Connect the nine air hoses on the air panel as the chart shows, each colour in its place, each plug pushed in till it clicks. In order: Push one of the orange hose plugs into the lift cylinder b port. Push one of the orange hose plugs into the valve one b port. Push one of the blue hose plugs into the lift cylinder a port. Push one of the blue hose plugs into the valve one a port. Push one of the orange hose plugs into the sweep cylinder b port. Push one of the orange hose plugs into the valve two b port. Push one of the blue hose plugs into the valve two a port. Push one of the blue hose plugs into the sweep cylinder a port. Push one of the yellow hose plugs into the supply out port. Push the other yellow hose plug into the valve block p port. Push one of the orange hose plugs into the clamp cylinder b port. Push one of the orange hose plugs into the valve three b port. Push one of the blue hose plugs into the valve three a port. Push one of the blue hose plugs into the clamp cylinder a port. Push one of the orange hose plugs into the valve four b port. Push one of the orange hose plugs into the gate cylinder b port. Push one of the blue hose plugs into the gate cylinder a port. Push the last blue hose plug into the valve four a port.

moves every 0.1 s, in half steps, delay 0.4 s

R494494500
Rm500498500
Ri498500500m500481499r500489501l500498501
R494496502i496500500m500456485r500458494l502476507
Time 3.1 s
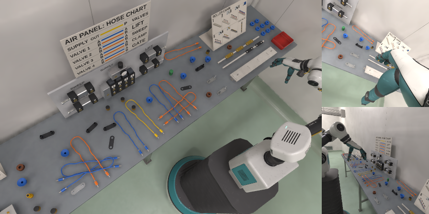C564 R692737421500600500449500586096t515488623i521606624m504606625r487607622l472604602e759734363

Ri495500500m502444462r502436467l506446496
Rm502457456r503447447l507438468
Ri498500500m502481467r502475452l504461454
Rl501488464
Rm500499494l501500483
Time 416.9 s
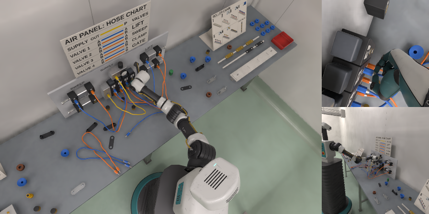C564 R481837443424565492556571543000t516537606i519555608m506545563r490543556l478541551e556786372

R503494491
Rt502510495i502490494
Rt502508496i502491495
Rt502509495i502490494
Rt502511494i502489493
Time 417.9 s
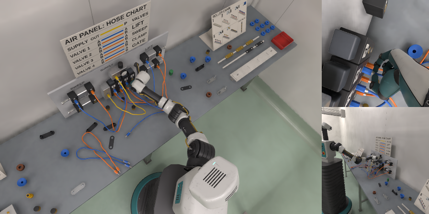C564 R482837442424565492556571544000t517538606i520555609m506545563r489543556l478542551e559786372

Rt500495500r500500502l501499504
Ri499502500r500500503
Rm500500501
R508492500i500499500m500500501l500500501
R520480499r500500502
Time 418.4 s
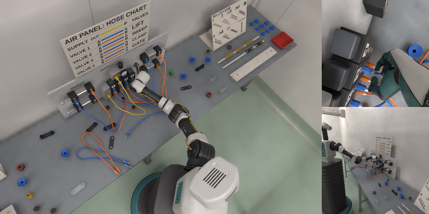C564 R482837442424565492556571544011t517528607i517566607m506544573r490541562l478539558e559786372

R537470493
R550464481
R543452466504492493500r500499501
R518432454512480484500
R490410447518472478500
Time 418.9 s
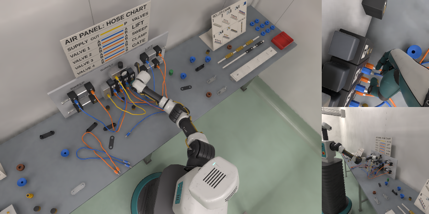C564 R484835442424565492556571544011t517528606i517565608m506543574r490541565l478539560e564785374

R471396443521468481500
R464390445519470485500
R466394446519474491500
R471406451515478495500
R477418457515482498500
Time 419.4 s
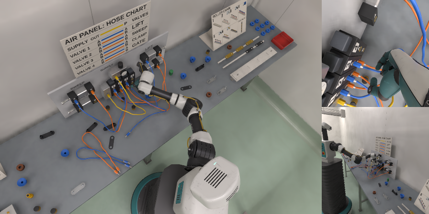C564 R489821434432573489556561556011t517528606i517565608m506543574r490540566l478539560e576776380

R483438468511486500500
hold
hold
R500498497
hold
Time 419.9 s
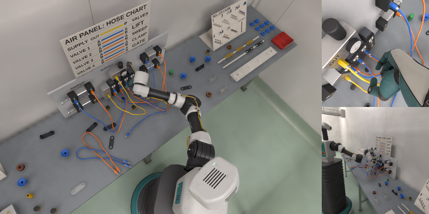C564 R482799422439578488547548574011t517528606i517565608m506543574r490540566l478539560e573774381

R500496497
B498499501
B496497502
B493494504
B490491506
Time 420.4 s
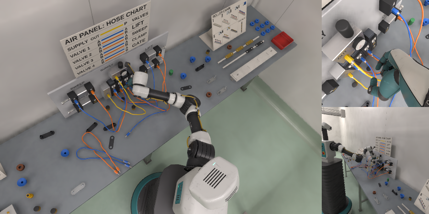C564 R482797421439578488545547576011t517528606i517565608m506543574r490540566l478539560e573773381

B486488508
B483486509
B481484511
B479482512
B476479514
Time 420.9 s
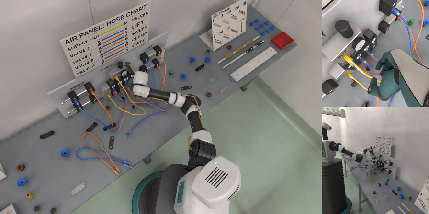C564 R483797422439578487545547576011t517528606i517565608m506543574r490540566l478539560e576773384

B473477515
B471476516
B470474517
B468472518
B467471519
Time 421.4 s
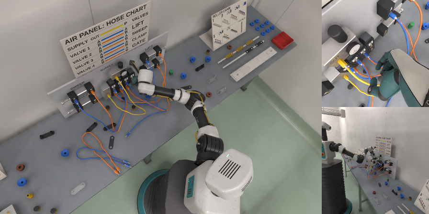C564 R489797425440578485541547578011t517528606i517565608m506543574r490540566l478539560e583773392

B466471520
B465470520
B464470520
B464469520
B464469521
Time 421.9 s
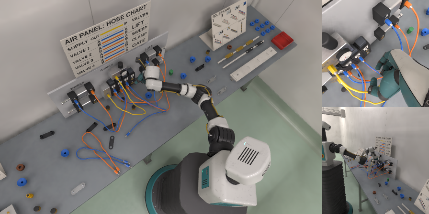C564 R498797431441578480535547581011t517528606i517565608m506543574r490540566l478539560e593773403

B465469520
B465470520
B465470520
B467472519
B468472518
